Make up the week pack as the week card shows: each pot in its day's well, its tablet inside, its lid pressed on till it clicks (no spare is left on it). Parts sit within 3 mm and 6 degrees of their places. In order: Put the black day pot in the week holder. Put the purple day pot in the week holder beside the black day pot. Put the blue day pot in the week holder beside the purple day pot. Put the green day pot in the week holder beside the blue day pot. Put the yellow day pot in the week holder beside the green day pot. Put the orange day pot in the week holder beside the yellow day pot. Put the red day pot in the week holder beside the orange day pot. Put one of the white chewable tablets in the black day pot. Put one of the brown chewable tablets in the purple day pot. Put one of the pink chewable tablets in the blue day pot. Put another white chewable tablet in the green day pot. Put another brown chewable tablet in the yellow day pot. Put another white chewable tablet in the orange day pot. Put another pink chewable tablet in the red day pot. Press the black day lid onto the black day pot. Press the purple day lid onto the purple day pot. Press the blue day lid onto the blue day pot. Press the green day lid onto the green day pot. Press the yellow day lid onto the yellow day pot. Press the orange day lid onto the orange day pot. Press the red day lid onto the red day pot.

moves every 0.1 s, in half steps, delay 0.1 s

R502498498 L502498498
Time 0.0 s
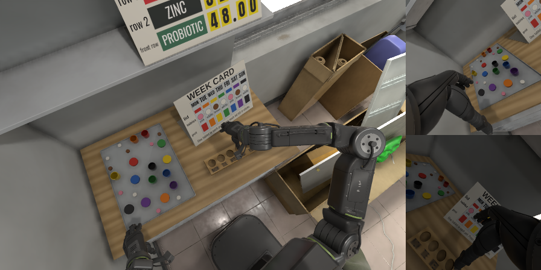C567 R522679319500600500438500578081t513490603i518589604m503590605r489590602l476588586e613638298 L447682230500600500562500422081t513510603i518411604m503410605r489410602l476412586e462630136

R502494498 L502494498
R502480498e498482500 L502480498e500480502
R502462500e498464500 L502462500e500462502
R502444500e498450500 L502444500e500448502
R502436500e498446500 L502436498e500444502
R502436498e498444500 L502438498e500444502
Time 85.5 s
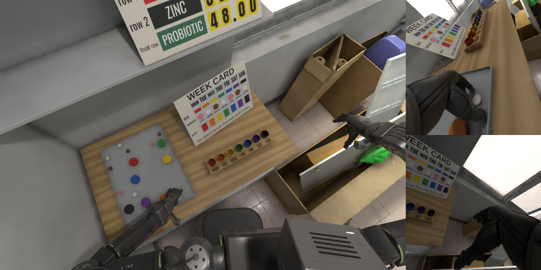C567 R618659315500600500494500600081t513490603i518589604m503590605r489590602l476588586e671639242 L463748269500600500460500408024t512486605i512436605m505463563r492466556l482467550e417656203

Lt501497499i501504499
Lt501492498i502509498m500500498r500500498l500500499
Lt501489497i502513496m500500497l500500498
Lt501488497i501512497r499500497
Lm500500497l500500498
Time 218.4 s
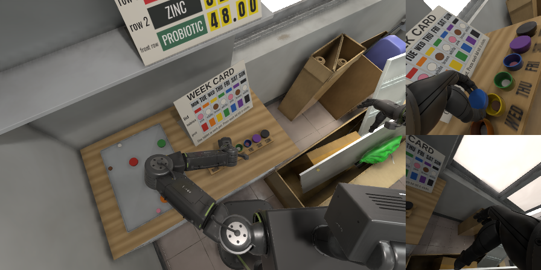C567 R644659330500600500494500600081t513490603i518589604m503590605r489590602l476588586e698639257 L527735329500600500502500400039t513488604i520436605m505435606r491464547l482464543e458663281

L621498534502526498500
L611498530502522498500
L587498524500518498500
L564498518500514500500t500484498m501508498r500499500
L536498510
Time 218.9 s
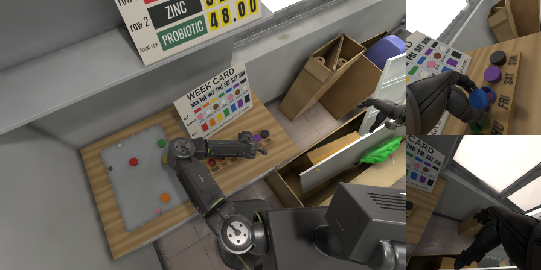C567 R644659330500600500494500600081t513490603i518589604m503590605r489590602l476588586e698639257 L550734336500600499486499401039t513488604i520436605m505435606r491464547l482464543e475665298

hold
hold
L500500498502500498500
hold
hold
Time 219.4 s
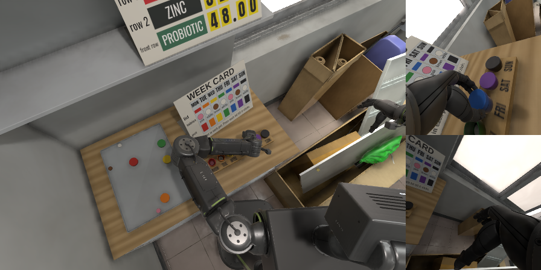C567 R644659330500600500494500600081t513490603i518589604m503590605r489590602l476588586e698639257 L554734337500600500483500401039t512488605i520436605m506435606r491464547l482464543e479665300

hold
L498500498t503474494i498513498m499513496l500501501
L496502501t505461486i498519495m499519493
L494506501t505459484i497521494m499520492
L494510501t505458483i497522493m500522491
L496514499i497523493
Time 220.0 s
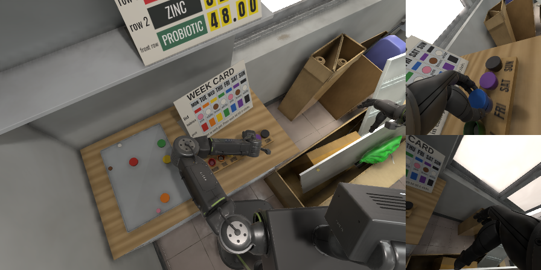C567 R644659330500600500494500600081t513490603i518589604m503590605r489590602l476588586e698639257 L553735337500600500483500401038t512486604i521437606m504436605r491464547l481465543e479666300

L498514498m500522492l500499499e505500503
L500514498e509502505
L500512498e507504503
L499514496t505460484i497522493m500521492
L497514496t505461485i497521494
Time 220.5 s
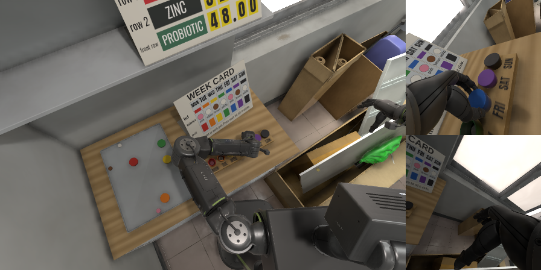C567 R644659330500600500494500600081t513490603i518589604m503590605r489590602l476588586e698639257 L553738337500600500483500401037t512486605i521437605m504436605r491464547l481464542e479666300

L497516496
L498520498t505462486m501520493
L498522498
L497522496
Lt505460485m500520493
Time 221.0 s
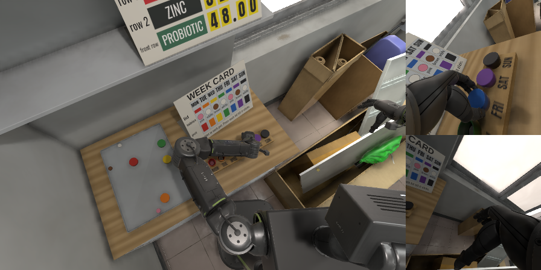C567 R644659330500600500494500600081t513490603i518589604m503590605r489590602l476588586e698639257 L553739337501600501483501401038t512487605i521437605m505436605r491464547l481464542e479668300

hold
L498500498t505459484i497521494m500521493
hold
hold
hold
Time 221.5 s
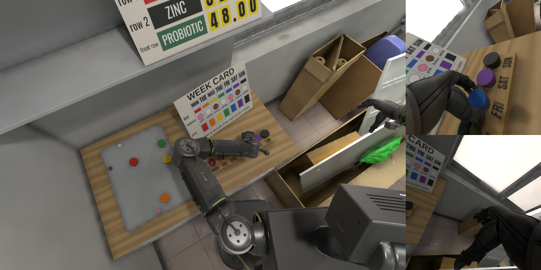C567 R644659330500600500494500600081t513490603i518589604m503590605r489590602l476588586e697639257 L553739337500600500483500401037t512487605i521437605m505437605r491464547l481464542e479668300

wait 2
L497502496t502475495i498512498m500512497
Lt500498500i500501500m500501500
Lt500501500i500499500m500499500
L497500496t500501500i500499500m500499500
L497498496t500501500i500498500m500498500
L493490497t500502500i500498500m500498500
L473468494500496500500t501507499i499492500m500492500r500500501l501502502
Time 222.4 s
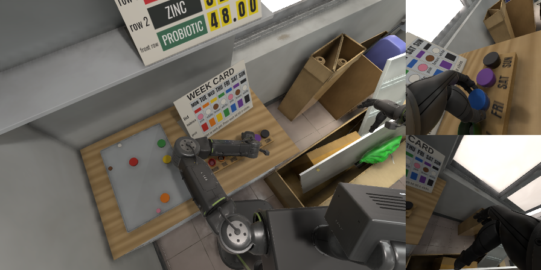C567 R644659330500600500494500600081t513490603i518589604m503590605r489590602l476588586e698639257 L553739337500600500483500401043t512490605i521435605m505434605r491464547l481464542e479668300

L445448489500492500500t501510499i499488500m500487500r500502505l500501502
L410454481500488500500t501509500i499488500r500501503l500501503e427466452
L386472475500486500500t500505500i500494500m500495500r500502505l501502503e414472433
L371490469500482500500t500501501i500499500r500500503l501501505e411480420
L367498468500482500500t500499500e411484408
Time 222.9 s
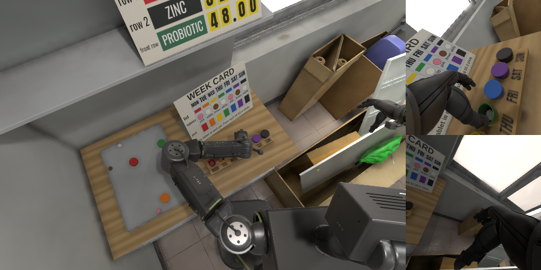C567 R644659330500600500494500600081t513490603i518589604m503590605r489590602l476588586e698639257 L541732335500600500489500401066t513500604i520422606m505421605r491465551l481466546e468662293

L364500466500482500500r500500502e418488398
L364500466498482500500e425490391
L364500466498482500500l500500501e432488386
L366500466498480500500r500501501e442488384
L367500468500480502500e452490384
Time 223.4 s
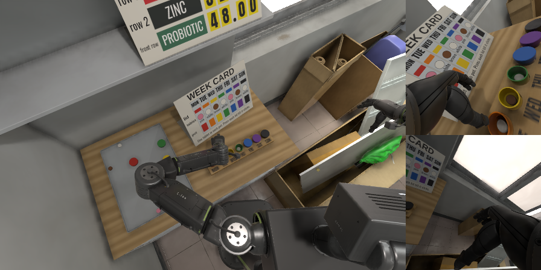C567 R644659330500600500494500600081t513490603i518589604m503590605r489590602l476588586e698639257 L513732328501600500502500400064t513499604i520422606m505422605r492466554l482467550e451659271

L367498470500480502500e463492387
L365500472500482502500e471492389
L364500476500482500500
L363500481500482500500
L364498487500482500500
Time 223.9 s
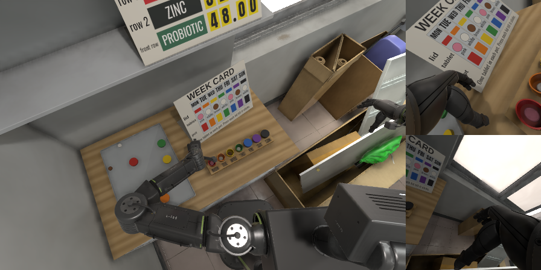C567 R644659330500600500494500600081t513490603i518589604m503590605r489590602l476588586e698639257 L485732323500600500515500401064t513499604i520422606m505422605r492466555l482467550e442657247

L363498495500482502500
L365502505500480502500
L368514522500480502500
L373530540500480500500
L385540564500482502500
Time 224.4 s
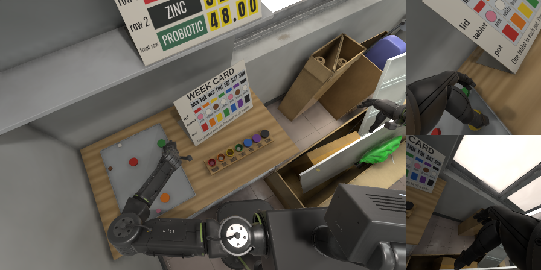C567 R644659330500600500494500600081t513490603i518589604m503590605r489590602l476588586e698639257 L456733323501600500528500404064t513499604i520422606m505422605r492466555l482467550e442657235

L400546580500482502500
L427546583502484502500e515512601
L451544571502488502500e518510594
L475530547
hold
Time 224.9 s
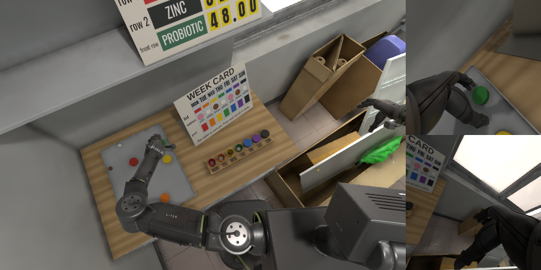C567 R644659330500600500494500600081t513490603i518589604m503590605r489590602l476588586e698639257 L437742337501600500540499408064t513499604i520422606m505422605r492466555l482467550e443659251

L499502508500498502500
hold
hold
hold
L502512502t500494500i500504500m501505500
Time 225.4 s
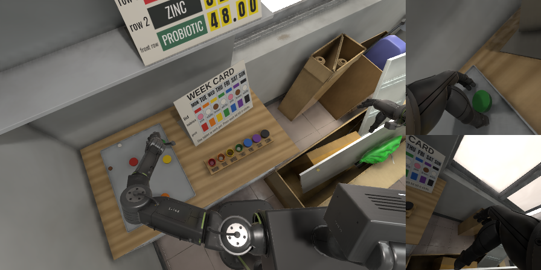C567 R644659330500600500494500600081t513490603i518589604m503590605r489590602l476588586e697639257 L436744340500600500541500409064t513499604i520422606m505422605r492466555l482467550e445659256

L504522501t500488500i500510500m501511500
L504524501t500487500i500511500m500512500
L502516502t500488500i500511500m500512500
L502508500t500489500i500511500m500511500
Lt500498500i500500499m500501500
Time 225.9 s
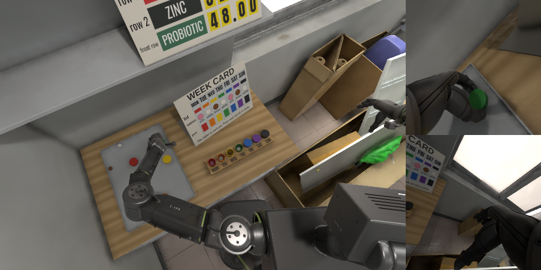C567 R644659330500600500494500600081t513490603i518589604m503590605r489590602l476588586e697639257 L436748341500600500541500409042t513488604i520433606m505433606r492466555l482467550e445660258

Lt501492499i499501499m500503498r500499498l501500498
Lt501485498i499503499m500505498r500500497
Li499505500m500506498
L500500498t501484497i499508499m500509498r500500498l500500498
L500494498r500500498
L501486496r500500498l500500498
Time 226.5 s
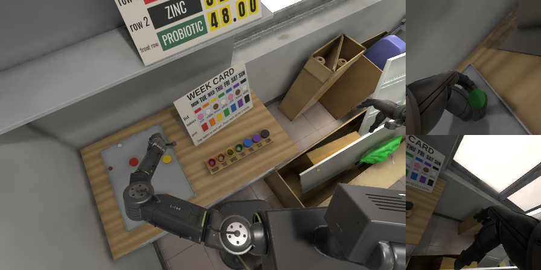C567 R644659330500600500494500600081t513490603i518589604m503590605r489590602l476588586e697639257 L436748341500600500541500409040t513486605i520434605m505434605r492466553l482467548e445661258

L516464487500502500500r500500498l501500498
L536442474500506500500
L564430459500512500500r500500498l500499498
L586432447500516500500
L605454440500518500500
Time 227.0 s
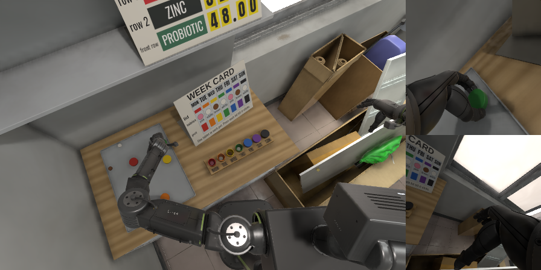C567 R644659330500600500494500600081t513490603i518589604m503590605r489590602l476588586e697639257 L441740338500600500539500408040t513487604i520435605m506434605r492466550l482467545e443658251

L618476440500520500500r500499499l500499499
L626490444500522498500
L633498449500522498500
L636500455500522498500
L640498462500522498500r500499499l500500499
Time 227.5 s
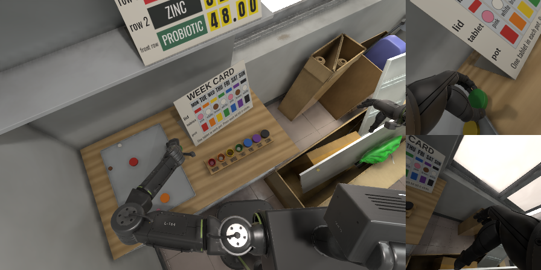C567 R644659330500600500494500600081t513490603i518589604m503590605r489590602l476588586e697639257 L465734326499600500525500403040t513487604i520435605m506434605r492466548l482465544e442658242

L641498470500524498500e507502552
L640500478500524498500
L640500488500522498500
L641500496500522498500
L641498507500522498500
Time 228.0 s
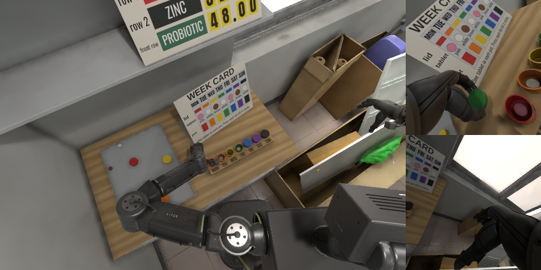C567 R644659330500600500494500600081t513490603i518589604m503590605r489590602l476588586e697639257 L494735321500600500509500400040t513487604i520435605m506434605r492465547l482465543e444659252

L640498515500522500500e554514625
L638498523500522500500e566514627
L635498528500522500500e578512623
L627498531500520498500e579512608
L615498533500518498500e574510591
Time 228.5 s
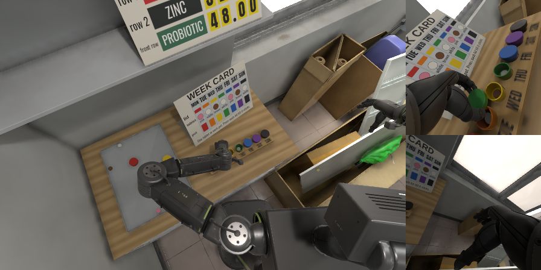C567 R644659330500600500494500600081t513490603i518589604m503590605r489590602l476588586e697639257 L523735325499600500494500400040t513487604i520435605m506434605r492465547l482465543e455662277

L590498529502516498500e564508568
L565498522502512500500
L537498512
hold
hold
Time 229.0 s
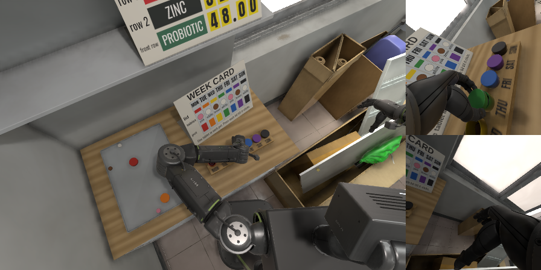C567 R644659330500600500494500600081t513490603i518589604m503590605r489590602l476588586e698639257 L541734331500600500484500401040t513487604i520435605m506434605r492465547l482465543e467663292

hold
L500500498500500498500
hold
hold
hold
hold
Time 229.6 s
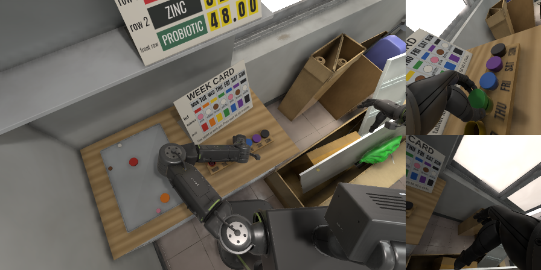C567 R644659330500600500494500600081t513490603i518589604m503590605r489590602l476588586e698639257 L542735331500600500483500401040t513487604i520435605m506434605r492465547l482465543e468664292

hold
L497498496
hold
hold
L498500498
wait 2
Lt501474493i499512498m499514497l500500501
L500502498t503462486i499519496m499520494
L500506498t504460484i499520495m499521493
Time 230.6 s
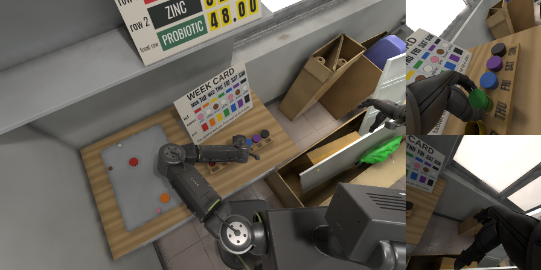C567 R644659330500600500494500600081t513490603i518589604m503590605r489590602l476588586e698639257 L541735331500600500483500401039t512486604i520435605m505434605r492465547l481465543e467664292

L500510498t504460483i498521495m500523492r499499500l501500500
L499512496
L498514498
L498514498l500500499
L498514498
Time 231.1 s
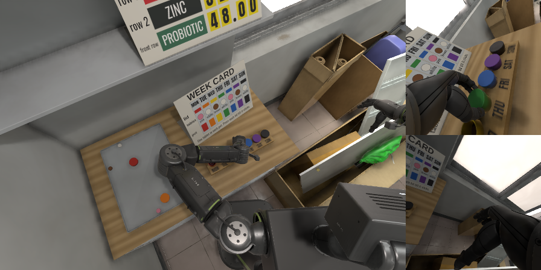C567 R644659330500600500494500600081t513490603i518589604m503590605r489590602l476588586e698639257 L541737331500600500483500401038t511485604i521436605m506434605r491464547l482465543e468665292

L500514498
L500514498
L498516498t506460483m498523492
L498518498
L498522498
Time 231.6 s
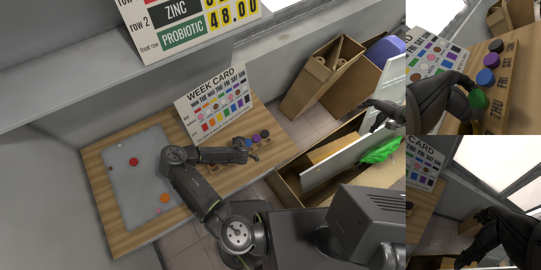C567 R644659330500600500494500600081t513490603i518589604m503590605r489590602l476588586e698639257 L542739330500600500483501401038t511485604i521436605m506435605r491464547l482465543e468667292

L498524498
hold
L498500500500500500500
hold
hold
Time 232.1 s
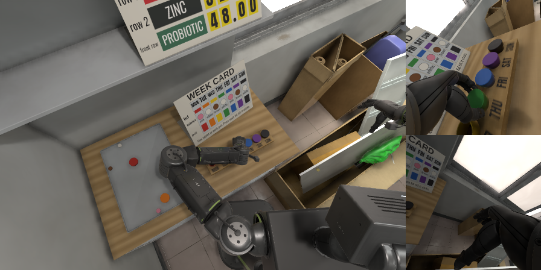C567 R644659330500600500494500600081t513490603i518589604m503590605r489590602l476588586e697639257 L542739331500600501483501401037t511486604i521437605m505435605r491464547l482465543e468667292

hold
hold
hold
L495502497498500500500t502470491i498514497m500515496
Lt500491499i499504499m500505499
L496500499t500501500i500499500m500499500
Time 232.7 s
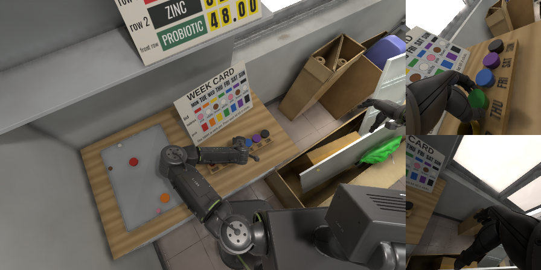C567 R644659330500600500494500600081t513490603i518589604m503590605r489590602l476588586e698639257 L542739331500600501483501401038t512486604i521437605m505435605r491464547l482465543e468667292

Lt500501500i500499500
L498496498t500501500i500498500m500498500
L495490497t500501500i500498500m500498500
L479468495500496500500t500506499i500494500m500494500r500500501l500500501
L456450493500494500500t500510500i500489500m500489500r500502503l500501503
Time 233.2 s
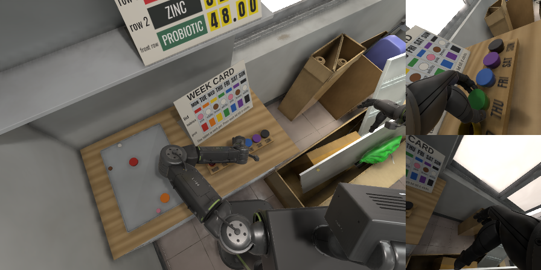C567 R644659330500600500494500600081t513490603i518589604m503590605r489590602l476588586e698639257 L541739331500600500483500401044t512490604i521434605m505433605r491464547l482465543e468667292

L427454488500490500500t500510500i499489500m500489500r500501503l501502505
L404472484500488500500t500506500i499494500m500494500r500501505l501501503e435474430
L383490481500484500500m500499500e431476414
L373498481500482500500l500500501
L367500480500482500500r500500502
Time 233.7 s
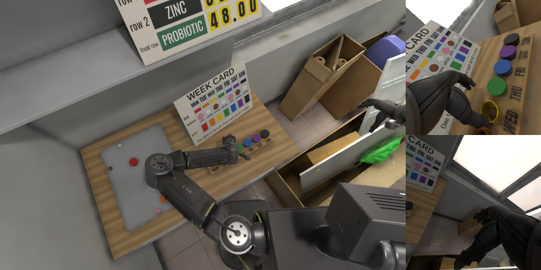C567 R644659330500600500494500600081t513490603i518589604m503590605r489590602l476588586e698639257 L526732329500600500490500400065t512499604i520423605m505422605r491465552l482467547e457661280

L365500480500482500500t500500501l500500501
L364500478500482502500l500500501
L363500479500482502500r500500501l500500501
L363500479500482502500l500500501
L363498481500480500500r500501501l501500501
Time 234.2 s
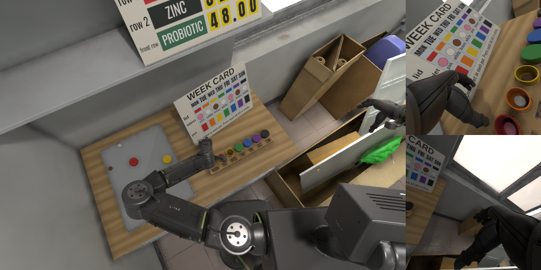C567 R644659330500600500494500600081t513490603i518589604m503590605r489590602l476588586e698639257 L498732325500600500503500400065t512500605i520423605m505422605r491465554l481467548e445659256

L365498480500480500500
L365502480500480500500l501500501
L364516478500482500500
L364530478500482502500
L373540481500482502500
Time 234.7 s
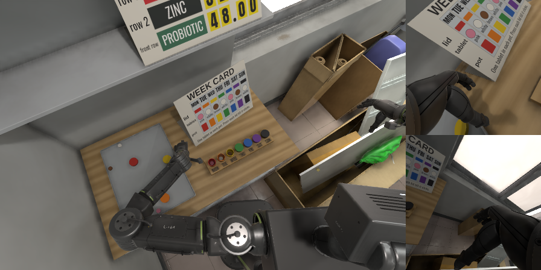C567 R644659330500600500494500600081t513490603i518589604m503590605r489590602l476588586e698639257 L470733321501600500517500401065t512500605i520423605m505422605r491466555l482467550e442657237

L384546483500484502500
L408548485500488502500
L431544487500490502500
L460530493
hold
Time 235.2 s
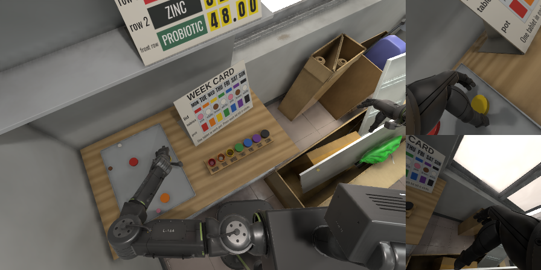C567 R644659330500600500494500600081t513490603i518589604m503590605r489590602l476588586e698639257 L447742318500600500527500404065t512500605i520423605m505422605r491466556l482467550e442657233

hold
L500500498
L500500498500500500500
hold
hold
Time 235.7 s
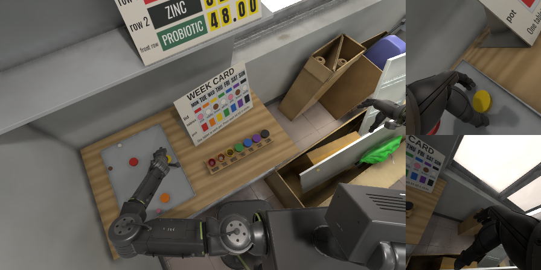C567 R644659330500600500494500600081t513490603i518589604m503590605r489590602l476588586e698639257 L445744317500600500528500404065t512500605i520423605m505422605r491466556l482467550e442657234

L502498498
L504504499t501497500i500506500m500506500
L506516499t501491500i500511500m500511500
L506522501t500490500i500512500m500512500
L504520499t500491500i500512500m500512500
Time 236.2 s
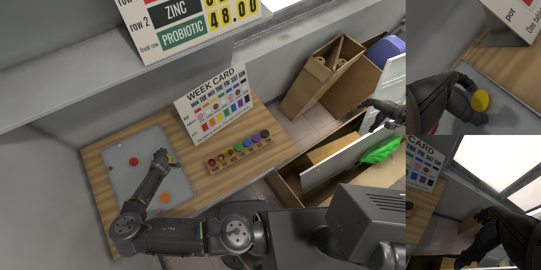C567 R644659330500600500494500600081t513490603i518589604m503590605r489590602l476588586e698639257 L445746318500600500528500404052t513495605i520430605m505430605r491466556l482467550e442657235

Lt500491500i500510500m500511500
Lt500500499i500502500m500502500
Lt500496499
Lt501489499i499503499m500502498r500500498l500500498
Lt501485499i499506499m500506498
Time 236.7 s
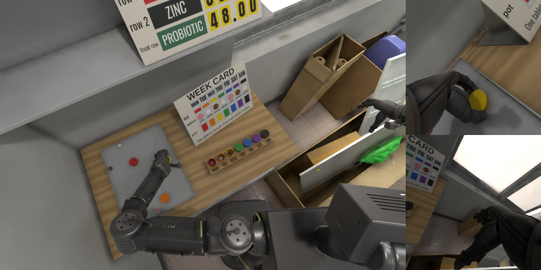C567 R644659330500600500494500600081t513490603i518589604m503590605r489590602l476588586e698639257 L446748318500600500528500404041t513490604i520437605m505436605r491466555l482467549e442658236

Lr500500497
L500498500t501484498i499509499m500509499l501500498
L500492500m500509498r500500498
L510476500500502500500r500500498l501499498
L531452501500504500500r500500498l500500498
L557434501500508500500
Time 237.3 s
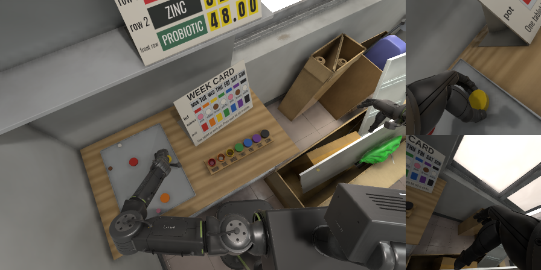C567 R644659330500600500494500600081t513490603i518589604m503590605r489590602l476588586e698639257 L446746318500600500528500404039t513489605i520438606m505437605r491466551l482466546e442658236

L584430502500510500500r500500498l500500498
L606444504500514500500
L621466508500516500500
L629484509500516500500r500499498l500499499
L633496508500516498500
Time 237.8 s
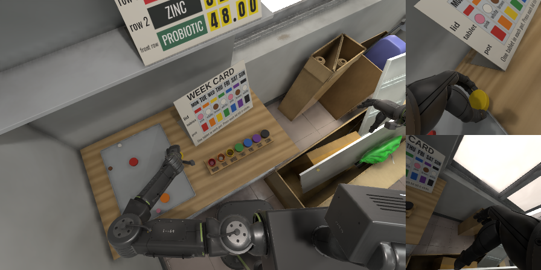C567 R644659330500600500494500600081t513490603i518589604m503590605r489590602l476588586e698639257 L465734319500600500519500402039t513489605i520438606m505437605r492467549l482466544e442657234

L635498508500518498500
L635498508500518498500
L635498508500518500500e518518594
L635498508502518500500e523516600
L633498508502518500500e532518606
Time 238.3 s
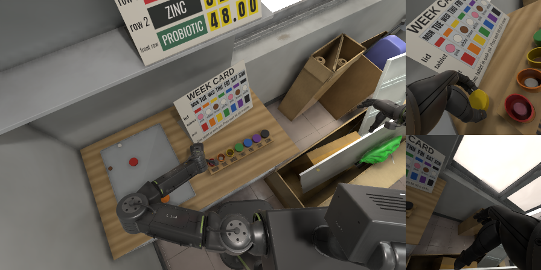C567 R644659330500600500494500600081t513490603i518589604m503590605r489590602l476588586e698639257 L494734321500600500507500400039t513489605i520438606m505437605r492466548l482465543e443660249

L635500506500518498500e543522610
L629500507500516498500e548526605
L623498506500516500500e554522602
L604498505500514500500
L580498503500510500500
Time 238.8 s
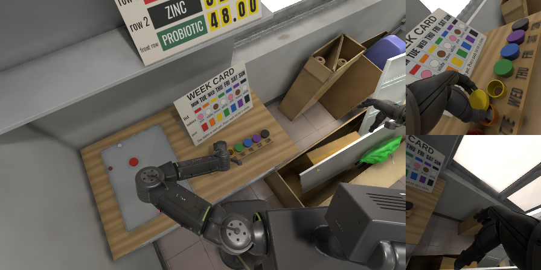C567 R644659330500600500494500600081t513490603i518589604m503590605r489590602l476588586e698639257 L521734323500600500495500400039t513489605i520438606m505437605r492466548l482465543e451664271

L553498501500506498500
hold
hold
L502500498
hold
hold
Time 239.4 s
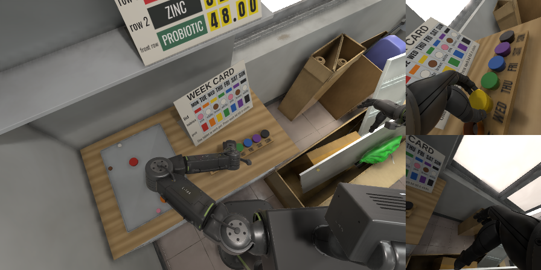C567 R644659330500600500494500600081t513490603i518589604m503590605r489590602l476588586e698639257 L529734324500600500492500400039t513489605i520438606m505437605r492466548l482465543e457667280

hold
Lt500480496i499511497m500510497r500499500
L498502500t502467491i498517496m500516495
L496504503t503459485i498521493m500520492
L496508503t504459485r500499499
L498512502t505458484i497523493m499522492
L500514500
